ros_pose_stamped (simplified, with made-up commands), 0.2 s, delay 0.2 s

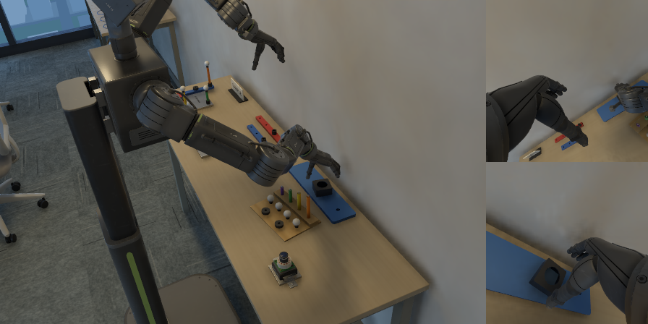R 585 -154 87, -1 0 -100, 96 -29 -1, 81, tips 12 -11 103, 18 89 104, 3 89 105, -10 89 102, -23 85 88. L 474 -15 482, 0 0 -100, -100 0 0, 81, tips 13 10 103, 18 -89 104, 3 -90 105, -11 -90 102, -24 -88 86. Base. Camera -116 -1227 1079, 29 76 -58, 90 -42 -9
right_pose: {position: {x: 0.5848, y: -0.1538, z: 0.0870}, orientation: {x: -0.802, y: -0.597, z: 0.004, w: 0.001}}
right_gripper: {position: 0.0806}
right_thumb: {thumb_x: 0.0123, thumb_y: -0.0106, thumb_z: 0.1031}
right_index: {index_x: 0.0178, index_y: 0.0891, index_z: 0.1042}
right_middle: {middle_x: 0.0032, middle_y: 0.0894, middle_z: 0.1055}
right_ring: {ring_x: -0.0102, ring_y: 0.0885, ring_z: 0.1024}
right_little: {little_x: -0.0232, little_y: 0.0846, little_z: 0.0876}
left_pose: {position: {x: 0.4742, y: -0.0149, z: 0.4816}, orientation: {x: 0.707, y: -0.707, z: -0.001, w: 0.000}}
left_gripper: {position: 0.0806}
left_thumb: {thumb_x: 0.0127, thumb_y: 0.0103, thumb_z: 0.1033}
left_index: {index_x: 0.0177, index_y: -0.0890, index_z: 0.1043}
left_middle: {middle_x: 0.0033, middle_y: -0.0895, middle_z: 0.1053}
left_ring: {ring_x: -0.0105, ring_y: -0.0901, ring_z: 0.1021}
left_little: {little_x: -0.0236, little_y: -0.0879, little_z: 0.0857}
base: {forward: 0.0000, left: 0.0000, turn_left: 0.000}

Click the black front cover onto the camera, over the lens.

right_pose: {position: {x: 0.5849, y: -0.1538, z: 0.0532}, orientation: {x: -0.802, y: -0.598, z: 0.004, w: 0.001}}
right_thumb: {thumb_x: 0.0125, thumb_y: -0.0108, thumb_z: 0.1030}
right_index: {index_x: 0.0178, index_y: 0.0893, index_z: 0.1043}
right_middle: {middle_x: 0.0031, middle_y: 0.0896, middle_z: 0.1054}
right_ring: {ring_x: -0.0101, ring_y: 0.0900, ring_z: 0.1020}
right_little: {little_x: -0.0239, little_y: 0.0876, little_z: 0.0860}
base: {forward: 0.0000, left: 0.0001, turn_left: 0.000}
